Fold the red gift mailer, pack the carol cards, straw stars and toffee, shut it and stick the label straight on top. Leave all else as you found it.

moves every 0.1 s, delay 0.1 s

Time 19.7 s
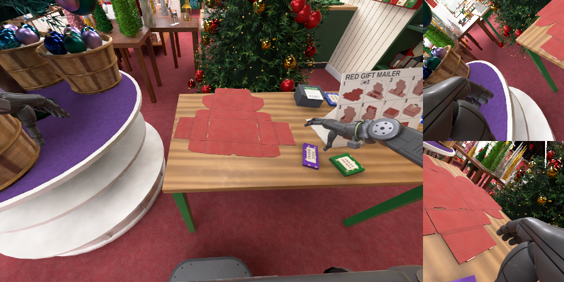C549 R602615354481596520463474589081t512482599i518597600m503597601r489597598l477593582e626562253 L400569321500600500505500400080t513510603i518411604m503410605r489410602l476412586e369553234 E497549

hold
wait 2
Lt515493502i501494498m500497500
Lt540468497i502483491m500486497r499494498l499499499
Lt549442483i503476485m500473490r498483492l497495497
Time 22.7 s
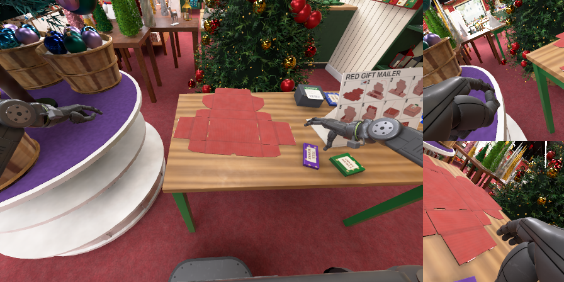C549 R602614354481596520463474589081t512482599i518597600m503597601r489597598l476594581e626562253 L400604360535592516509514401000t527435580i524408602m504467554r491468549l481468546e386589262 E497549

L616551582511517509500e572515577
L622533571512519515500e574501571
L617516558514519518500e571490561
L603503544514518519500e565484549
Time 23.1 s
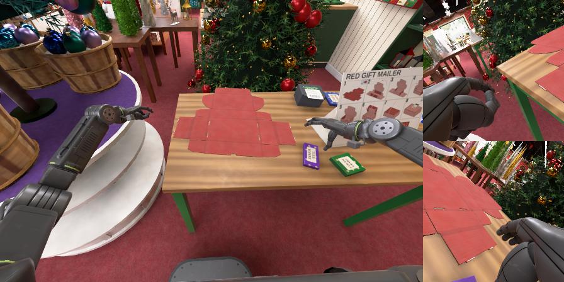C549 R602614354481596520463474589081t512482599i518597600m503597601r489597598l476594581e626562253 L437621388530594519487524404000t527435580i524408602m504467554r491468549l481468546e410591286 E497549

L583495532514515518500e554482537
L560491521512511515500e540484525
L536492512508507510500
L517494505
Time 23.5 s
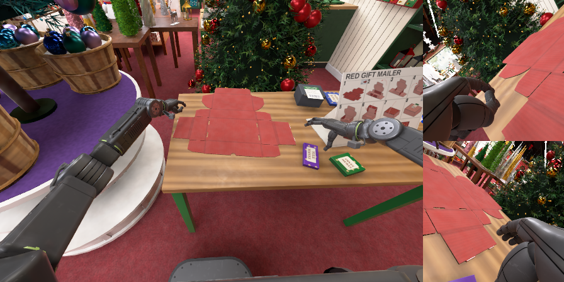C549 R602614354481596520464474589081t512482599i518597600m503597601r489597598l476594581e625561253 L464621399515595529466532412000t527435580i524408602m504467554r491468549l481468546e425586296 E497549

L506497501
hold
L500499499
hold
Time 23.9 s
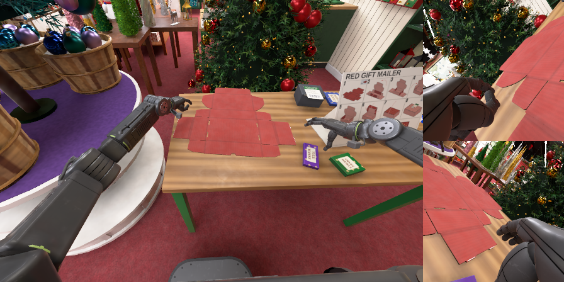C549 R602614354481596520463474589081t512482599i518597600m503597601r489597598l476594581e626562253 L467620401513594531463533413000t527435580i524408602m504467554r491468549l481468546e426585297 E497549

Rt501500501
Rt517512504i501505497m500502500r500501499
Rt543537500i502511493m500508498r499506497l499502498
Rt551563485i504519486m500522492r498513494l496505495
Rt530578467m500526488r497515491l493506494
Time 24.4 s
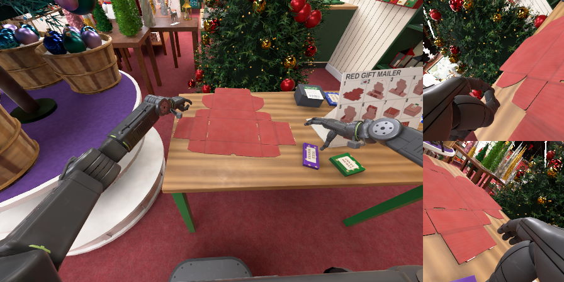C549 R602614354481596520463474589081t544503602i519605595m503603600r489601596l476594581e626562253 L467620401513594531463533413000t527435580i524408602m504467554r491468549l481468546e426585297 E497549

Rt496570464m500519489r497516488l492507492
Ri501506494l494505494
Rm501504496r499507494
Rt492504500i501498501m500493506r499500500
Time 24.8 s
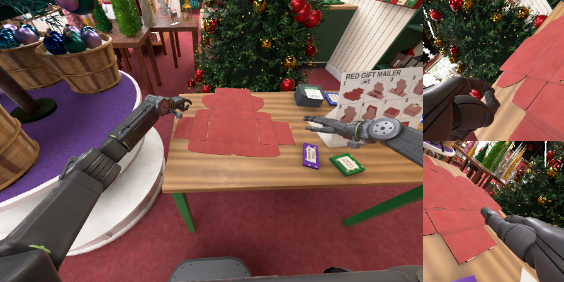C549 R602614354481596520463474589029t555582564i522619583m503627588r486619584l468600576e626562253 L467620401513594531463533413000t527435580i524408602m504467554r491468549l481468546e426585297 E497549

Rt493495509i502492508m500451520r501473516l500493505
Rt488488514i502481515m501414498r504429511l505460512
Rt481484512i501478515m501421461r506417474l512435491
Rt482488507i501484510m497458449r505445451l512445465
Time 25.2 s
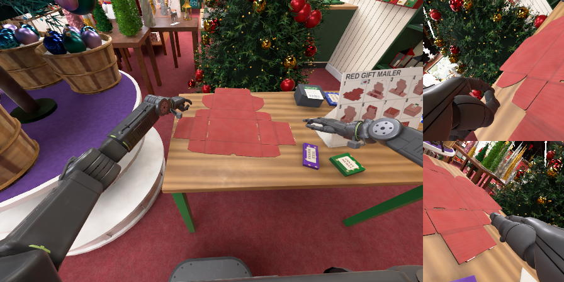C549 R602614354481596520463474589002t546579573i524611591m508575606r487587600l469586586e626562253 L467620401513594531463533413000t527435580i524408602m504467554r491468549l481468546e426585297 E497549

Rt488494502i500490505m499491468r502482460l511475461
Rt496498501m501500490l504497479
Rt499498500m500501496r500500495
R498501503r500500496l500500496 L499503498
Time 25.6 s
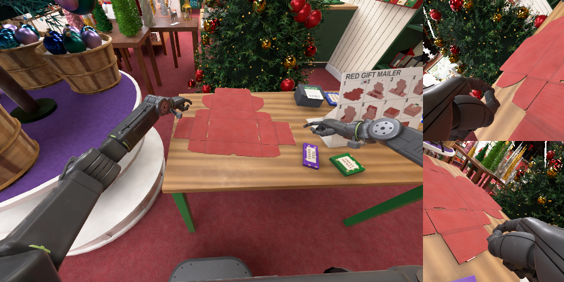C549 R602614354481596520463474589000t528567580i524592602m504534555r492531552l482531550e626562253 L467620401513594531463533413000t527435580i524408602m504467554r491468549l481468546e426585297 E497549

R493508519503502500500r500500498l500501496 L499517498500499501500
R487516536506503501500r500500499l500501498 L500529497
R481522549508505502500l500500499e480532538 L500526497499498501500
R479524553509506501500
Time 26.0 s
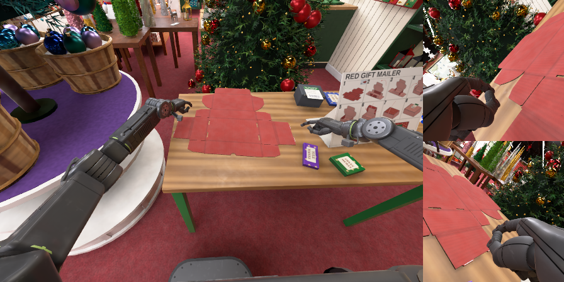C549 R599618362480595524466470589000t528566579i524592602m504534553r492531550l481532546e622569261 L467626401512594531464533413000t527435580i524408602m504467554r491468549l481468546e429587297 E497549

R477522553509506500500
R475521552509507500500 L499499498
R472521551509507500500
R473519548508507499500
